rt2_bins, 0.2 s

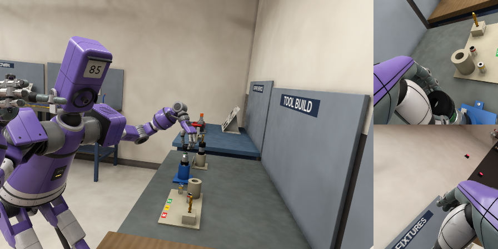R 457 -336 495, 92 39 10, 35 -89 28, 96, tips 15 -12 123, 21 106 124, 4 106 125, -13 107 122. L 366 526 198, 0 -1 -100, -92 38 -1, 37, tips 16 -23 124, 24 -74 125, 6 -75 125, -10 -44 56. Base. Camera 915 -634 550, -43 89 -18, 89 45 10

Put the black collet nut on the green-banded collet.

0 128 128 128 128 128 128 0 128 128 128 128 128 128 128 128 128 128 128 128 127 130 125 128 128 134 196 128 128 128 128 128 128 128 128 128 128 128 128 128 128 128
